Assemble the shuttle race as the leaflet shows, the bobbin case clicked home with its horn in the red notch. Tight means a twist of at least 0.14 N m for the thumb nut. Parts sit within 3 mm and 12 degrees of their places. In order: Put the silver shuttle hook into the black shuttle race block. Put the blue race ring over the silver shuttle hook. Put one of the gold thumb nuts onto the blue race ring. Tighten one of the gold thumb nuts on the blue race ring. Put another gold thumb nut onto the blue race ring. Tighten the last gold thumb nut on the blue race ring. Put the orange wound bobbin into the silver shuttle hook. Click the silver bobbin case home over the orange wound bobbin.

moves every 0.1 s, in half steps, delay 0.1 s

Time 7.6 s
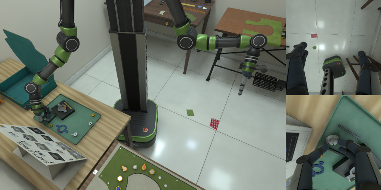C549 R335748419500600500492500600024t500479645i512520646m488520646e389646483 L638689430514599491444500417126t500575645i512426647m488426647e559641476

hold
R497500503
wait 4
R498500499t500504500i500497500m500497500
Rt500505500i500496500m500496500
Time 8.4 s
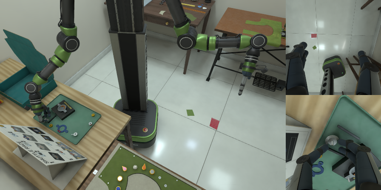C549 R334748419500600500492500600024t500479645i512520646m488520646e388646484 L638689430514599491444500417126t500575645i512426647m488426647e559641476

Rt500505500
Rt500505500i500496500m500496500
Rt500505500i500496500m500496500
Rt500505500i500496500m500496500
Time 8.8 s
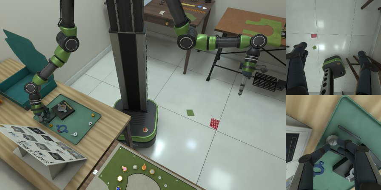C549 R334748418500600500492500600014t500485646i512516646m488516646e388646483 L638689430514599491444500417126t500575645i512426647m488426647e559641476

Rt500505500i500496500m500496500
Rt500505500i500496500m500496500
Rt500505500i500496500m500496500
Rt500505500i500496500m500496500
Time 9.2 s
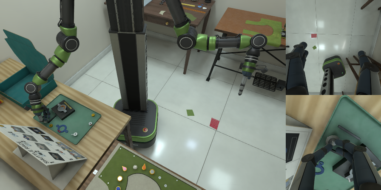C549 R334748418500600500492500600003t500491646i512511646m488511646e388646483 L638689430514599491444500417126t500575645i512426647m488426647e559641476

Ri500496500m500496500
Rt500501500i500501500m500496500
Ri500501500m500496500
Rt500503498i500498499m500500499
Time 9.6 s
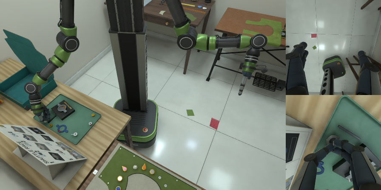C549 R334748418500600500492500600000t500493646i512510647m488507646e388646483 L638689430514599491444500417126t500575645i512426647m488426647e559641476

Rt500504498i500496499m500500499
hold
Ri500496499
hold
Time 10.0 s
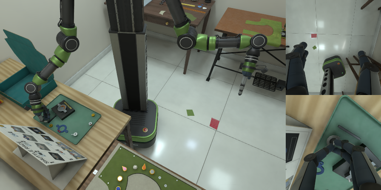C549 R334748418500600500492500600000t500495645i512510647m488507645e388646483 L638689430514599491444500417126t500575645i512426647m488426647e559641476

R500494503t500504499i500495498m500499500
R503476505
R513456513500496500500i500494498m500498499
R541442538502486501500t500504498
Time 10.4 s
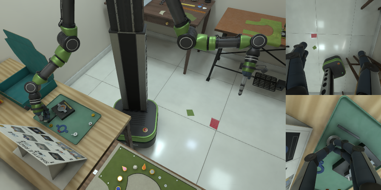C549 R335745419499600500491500600000t500495645i512510647m488506646e391647485 L638689430514599491444500417126t500575645i512426647m488426647e559641476

R574440567500476503500
R600450590502468504500
R606464595502466504500m500499500
R590484580502470501500
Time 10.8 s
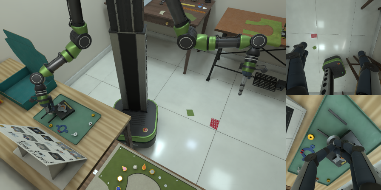C549 R349736431497600501476498597000t500495645i512510647m488506645e408650500 L638689430514599491444500417126t500575645i512426647m488426647e559641476

R565502557502478501500
R533508532
hold
hold
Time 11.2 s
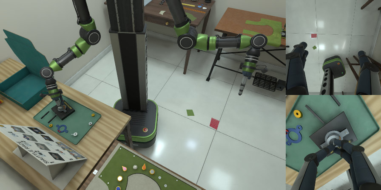C549 R357736438496600501467498594000t500495645i512510647m488506645e415650506 L639689430514599491444500417126t500575645i512426647m488426647e558641476

hold
hold
hold
R499502502499502504500
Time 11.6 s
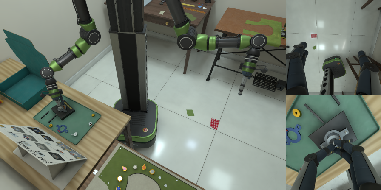C549 R357736438496600501467497594000t500495645i512510647m488506645e415650506 L638689430514599491444500417126t500575645i512426647m488426647e559641476

R498504499501506511500
R498508499502508514500
R498510499501506511500
R499514502
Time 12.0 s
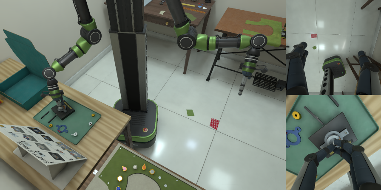C549 R357737438490599502470495595000t500495645i512510647m488506645e417650508 L638689430514599491444500417126t500575645i512426647m488426647e559641476

R499514502500500503500
R500516503
R499514502
R499514502
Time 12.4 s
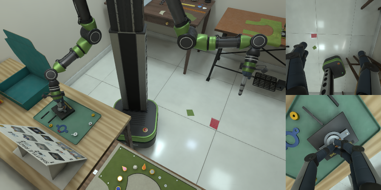C549 R357740438489599503470494595000t500495645i512510647m488506645e416650507 L638689430514599491444500417126t500575645i512426647m488426647e559641476

R499514502
R499512502
Rt500503499i500493497
hold
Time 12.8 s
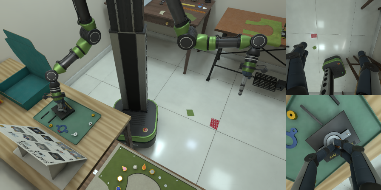C549 R357742438489599503470494595000t500495645i512509647m488506645e415650507 L639689430514599491444500417126t500575645i512426647m488426647e559641476

hold
Rt500502500i500497499
Rt500501500i500501500m500501500
Rt500499500i500502500m500502500
Rt500497499i500503500m500503500
Rt500496499i500504500m500504500
Rt500489500i500507500m500508501
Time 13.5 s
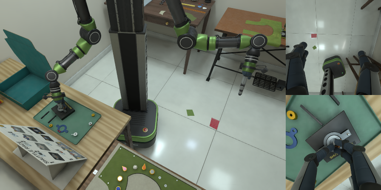C549 R357742438489599503470494595000t500494645i512512647m488508645e415650507 L639689430514599491444500417126t500575645i512426647m488426647e559641476

Ri500505500m500506501
Ri500501500m500505501
hold
hold
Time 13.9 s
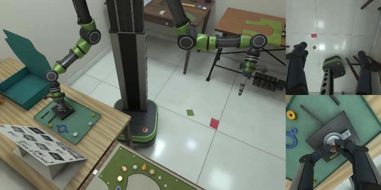C549 R357742438489599503470494595013t500484645i512516647m488515646e415650507 L638689430514599491444500417126t500575645i512426647m488426647e559641476

R500492500t500489500i500508500m500509500
R500476497497500500500t500478500i500517500m500518500
R503464480490500502500t500477500i500517500m500517500
R508460452479502504500t500488500m500512500
R515472420465502505500t500498500
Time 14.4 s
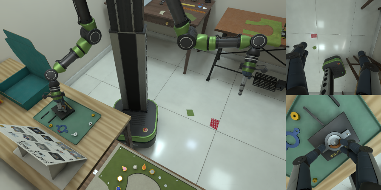C549 R358738436488599500471497595048t500464645i512530647m488530647e417650508 L638689430514599491444500417126t500575645i512426647m488426647e559641476

R519490393454502507500
R521508384448500507500
R520520388451502507500
R517526408459502506500
